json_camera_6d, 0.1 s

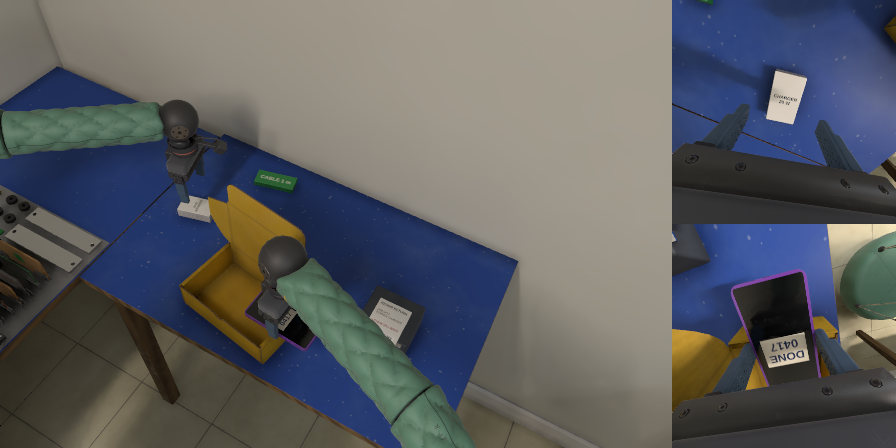R -105 195 1177, -5 63 78, -53 64 -55, 75. L -355 -98 1401, -5 62 78, -24 75 -61, 85. Base. Camera 1154, 5 -62 -78
{"right": {"position": [-0.105, 0.195, 1.177], "rotation": [0.846, 0.440, -0.301, -0.531, 0.644, -0.551], "gripper": 0.075}, "left": {"position": [-0.355, -0.098, 1.401], "rotation": [0.969, 0.218, -0.113, -0.241, 0.753, -0.613], "gripper": 0.085}, "base": [0.000, 0.000, 0.000]}

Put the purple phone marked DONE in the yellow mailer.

{"right": {"position": [-0.149, 0.168, 1.195], "rotation": [0.822, 0.467, -0.326, -0.567, 0.624, -0.538], "gripper": 0.070}, "left": {"position": [-0.355, -0.098, 1.400], "rotation": [0.969, 0.218, -0.112, -0.241, 0.752, -0.613], "gripper": 0.084}, "base": [0.000, 0.000, 0.000]}
